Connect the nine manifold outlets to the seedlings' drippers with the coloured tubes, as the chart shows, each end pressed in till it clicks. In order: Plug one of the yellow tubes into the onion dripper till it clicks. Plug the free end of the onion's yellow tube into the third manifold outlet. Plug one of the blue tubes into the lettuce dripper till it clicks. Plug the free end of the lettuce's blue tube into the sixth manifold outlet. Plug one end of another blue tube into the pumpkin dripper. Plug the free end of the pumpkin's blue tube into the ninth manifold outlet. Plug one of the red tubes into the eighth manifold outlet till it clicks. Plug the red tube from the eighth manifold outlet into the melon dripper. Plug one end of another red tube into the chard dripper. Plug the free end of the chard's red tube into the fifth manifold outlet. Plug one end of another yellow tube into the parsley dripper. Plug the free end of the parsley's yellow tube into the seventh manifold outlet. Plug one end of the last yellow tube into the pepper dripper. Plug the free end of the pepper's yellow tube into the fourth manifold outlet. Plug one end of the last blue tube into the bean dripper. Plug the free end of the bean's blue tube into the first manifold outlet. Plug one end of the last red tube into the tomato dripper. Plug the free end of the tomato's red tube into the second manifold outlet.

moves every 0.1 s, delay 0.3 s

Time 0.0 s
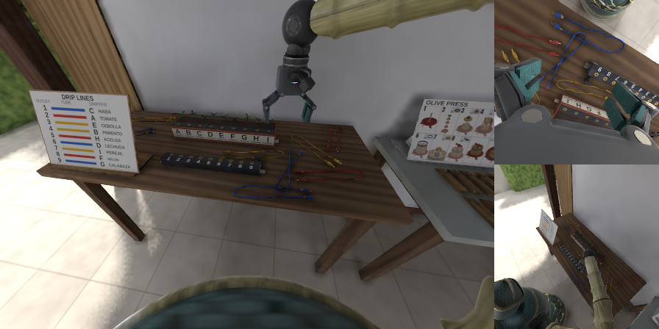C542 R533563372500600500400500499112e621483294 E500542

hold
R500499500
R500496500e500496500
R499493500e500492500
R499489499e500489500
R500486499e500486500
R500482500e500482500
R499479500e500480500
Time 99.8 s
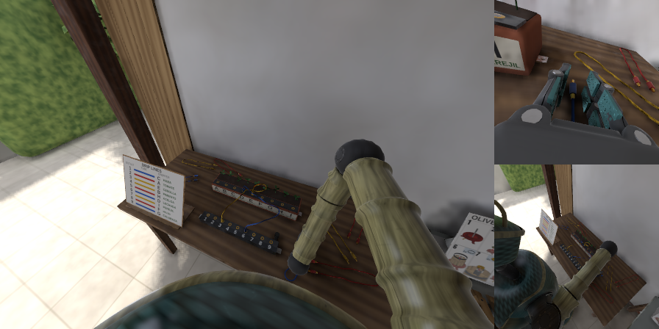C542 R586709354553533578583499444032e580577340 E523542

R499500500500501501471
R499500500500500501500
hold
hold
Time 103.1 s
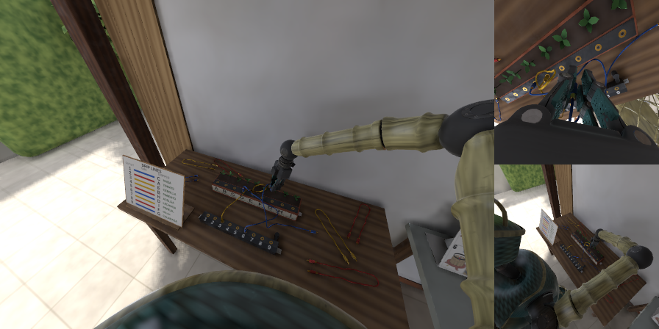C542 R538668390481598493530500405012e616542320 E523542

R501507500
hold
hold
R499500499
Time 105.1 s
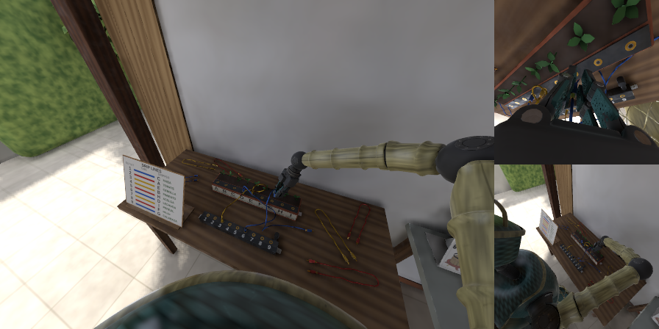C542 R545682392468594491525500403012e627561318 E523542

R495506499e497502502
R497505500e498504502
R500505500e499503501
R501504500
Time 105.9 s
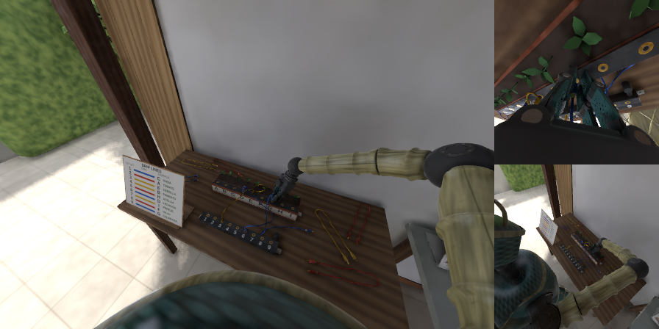C542 R543690391468594492525500403012e625567320 E523542

R500502500
R500504500501500498500
R500505500501500496500
R500507500501500494500
R500508500501500493500
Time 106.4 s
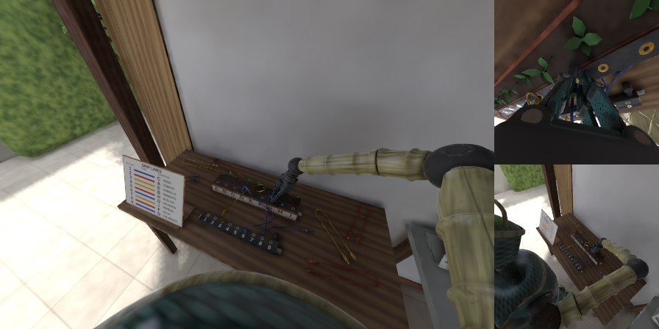C542 R543690391467594491525500403012e625567320 E523542

R500510500501500494500
R501512500
R501511500
hold
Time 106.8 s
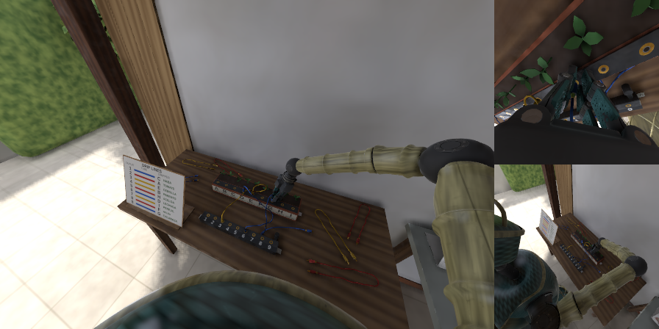C542 R543691392473596493525500403012e622564323 E523542

hold
hold
R501504500
R501499500
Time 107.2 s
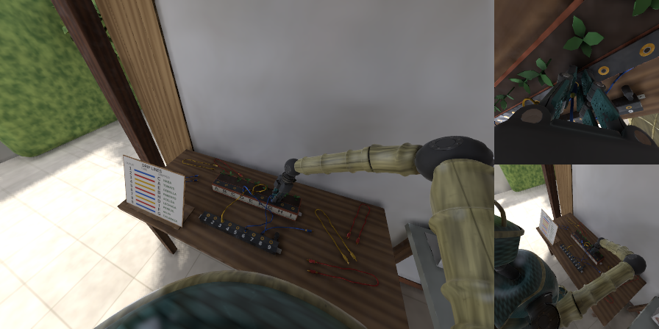C542 R543692392475596493525500403012e620564324 E523542

R501498500
hold
hold
R500498500501500499512
hold
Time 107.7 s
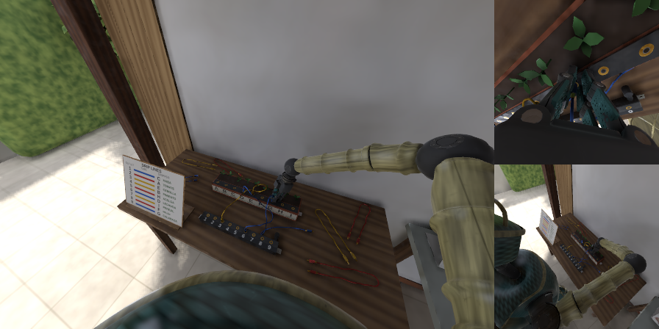C542 R543692391475597493525499403012e620563323 E523542

R501498500500500500500
hold
R500498500
R501495500
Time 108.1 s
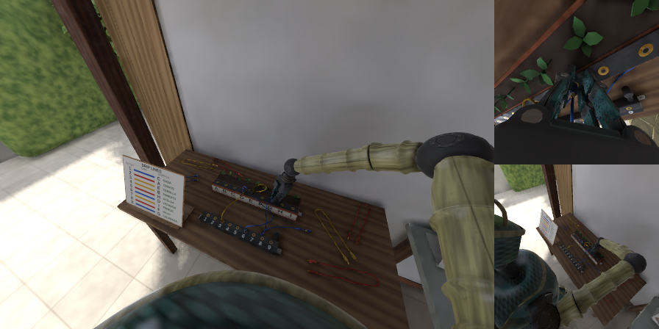C542 R543692391476597494525500403023e619562323 E523542

R503487500
R505478501
R507470502e508483492
R508466502e510482490
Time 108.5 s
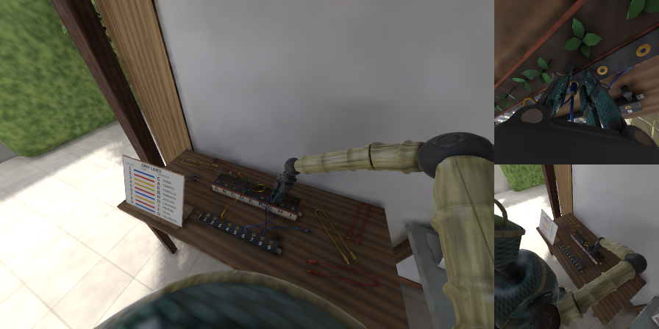C542 R543691391476597494525500403024e620561323 E523542

R509463502e510480489
R509461502e509477488
R512456499500500497516e506469487
R514451494501501492500e500456485
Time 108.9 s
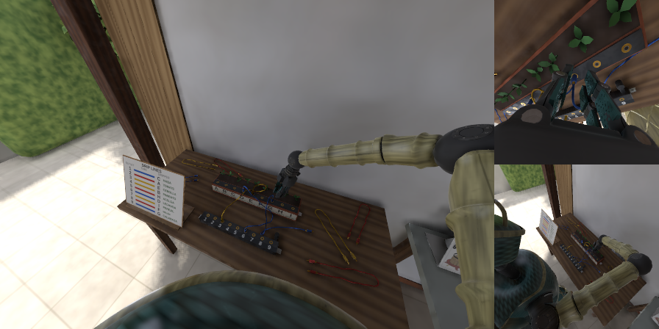C542 R546679392476597494525500403024e623554320 E523542

R516449486503503488500e493443482
R520451479503504483500e484434480
R525460471503505480500e476433479
R531473465503506478500e471437479
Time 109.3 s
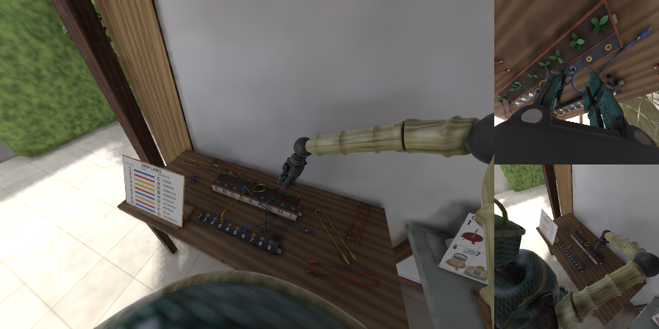C542 R551660391481598495524500403040e625540313 E523542

R536486460503506477500e467445482
R538496458503506477500e461454488
R534512461502506476500e450469504
R526530469501506474500e436490525
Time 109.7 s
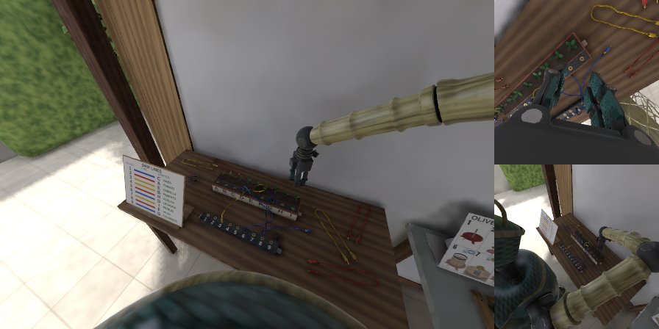C542 R563643380508600502517501401040e617512304 E523542

R516545479500507474500e427512542
R508555487500506476500e425533550
R504557491500505478500e429546550
R503557491500505479500e435558547
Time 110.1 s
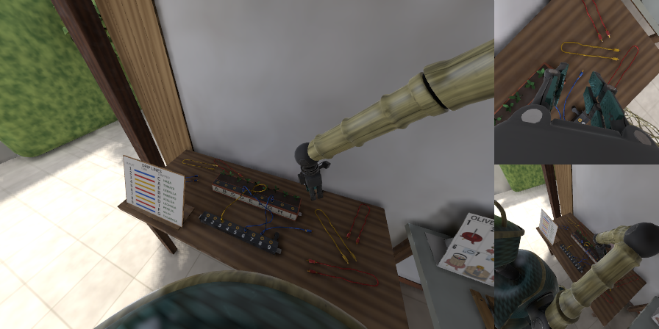C542 R577647364542591504508501400040e597498306 E523542

R502555492500505480500e456567541
R501553493500505481500e475572535
R502549494500504482500e484571528
R502545494499503484500e496570522
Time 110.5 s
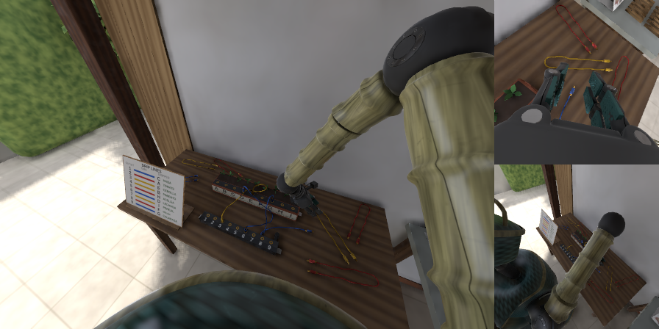C542 R581670359569572499499499400040e568516325 E523542

R500537494499502487500e507561515
R500526496500502491500e508545509
R500515498500501495500e505525504
R500506499
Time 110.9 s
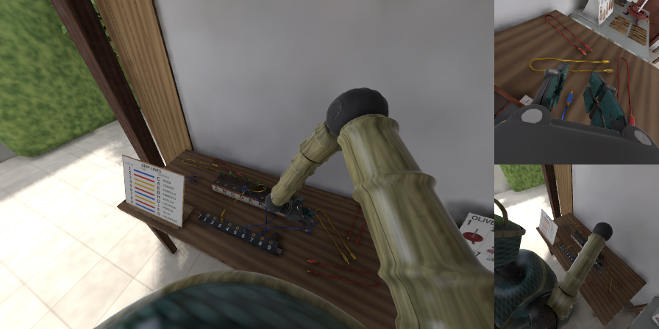C542 R581691356585552493492499400040e562546337 E523542

hold
hold
R501507499500498499492e508511501
R503514499500496497500e515524502
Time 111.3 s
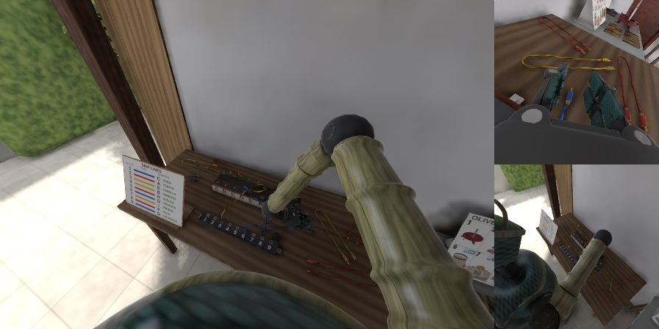C542 R582698355589544491490500400040e564559340 E523542

R505519499500495496500e519529501
R505521499500495497500e518530500
R502518498500497498500e513527500
R501513499e513519499
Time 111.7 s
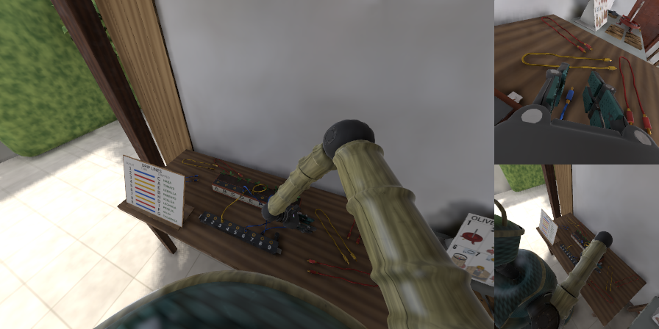C542 R582701355591542494493500400032e568564340 E523542

R500509500
R500507499
Re509508498
Re512507499
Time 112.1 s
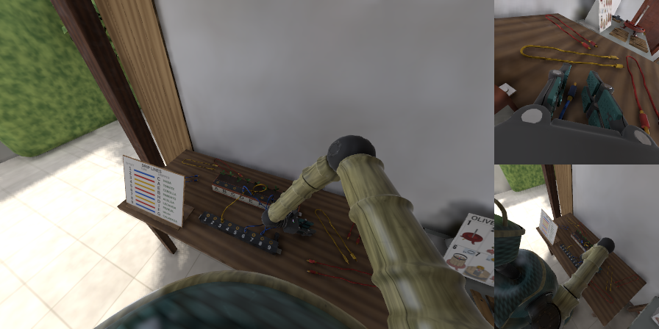C542 R584709355592539498498500400032e575575340 E523542

hold
hold
R500501501
R500500501500501500490
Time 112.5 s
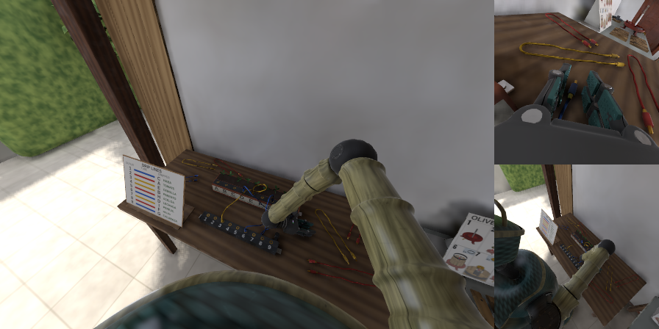C542 R584710355592539498498500400032e577578340 E523542

R500500501500501500490
R499500500500500500468
R499500499
hold
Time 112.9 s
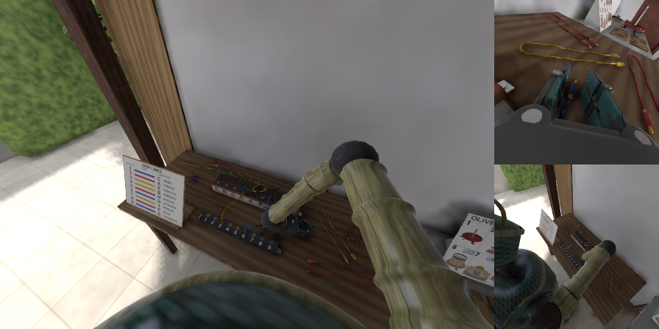C542 R584710355592539497497500400031e578578340 E523542

hold
hold
R500497500
R500492500500501501500
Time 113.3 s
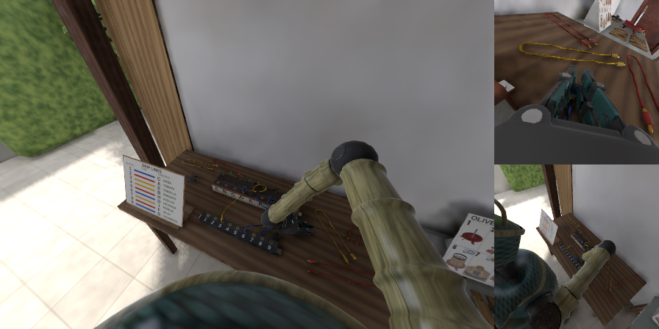C542 R583710355592539497497500400012e577578340 E523542

R499485500500502502500
R499479500501504503500e511479497
R499471499501507505500e520472494
R499464499500510507500e526466491
